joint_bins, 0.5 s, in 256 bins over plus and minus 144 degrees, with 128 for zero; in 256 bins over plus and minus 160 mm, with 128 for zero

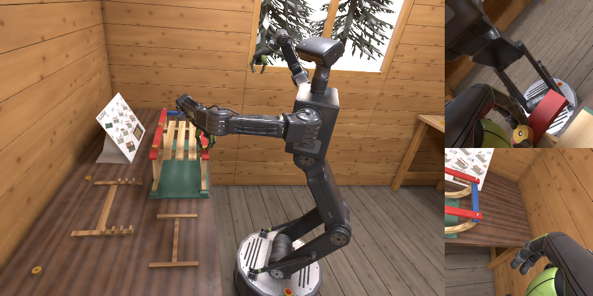R joints 85 78 -30 114 84 -114 38, 360 -404 478, 0 0 -100, 98 -18 0, 34, tips 15 22 125, 24 71 126, 6 72 126, -10 40 66, -22 39 60. L joints 91 23 -96 66 122 -109 -128, 464 141 218, 0 -1 -100, 100 10 0, 17, tips 15 -31 124, 24 -62 125, 7 -64 125, -10 -43 56, -22 -42 51. Torso joints 459. Base. Camera 66 1186 831, 25 -84 -48, -94 -32 7

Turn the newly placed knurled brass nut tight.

129 128 127 128 128 128 128 92 128 128 128 128 128 128 128 128 128 128 128 128 128 128 128 133 123 119 128 127 126 110 6 128 128 128 128 128 128 128 128 128 128 128 128 128 128 128 126 128 128 128
